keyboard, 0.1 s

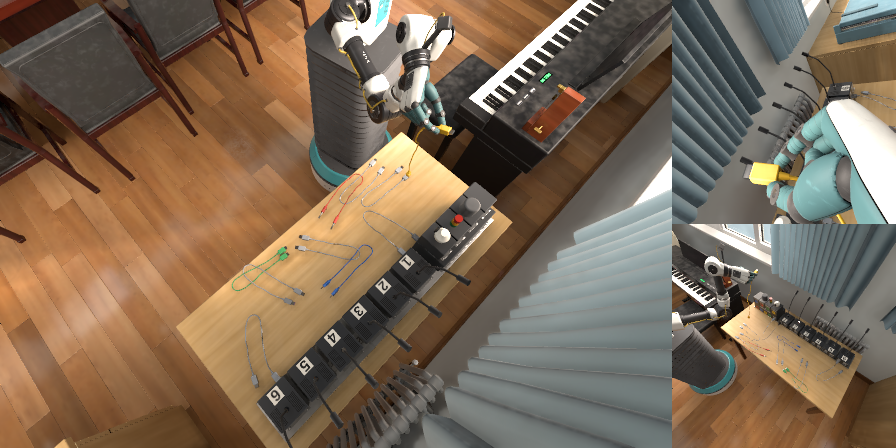R 242 634 484, 64 50 -58, -67 0 -74, 5, tips 13 33 124, 16 60 126, 7 45 62, -10 43 56, -22 42 51. Base. Camera 1199, 0 94 35, 100 0 0

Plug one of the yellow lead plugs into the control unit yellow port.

> x5
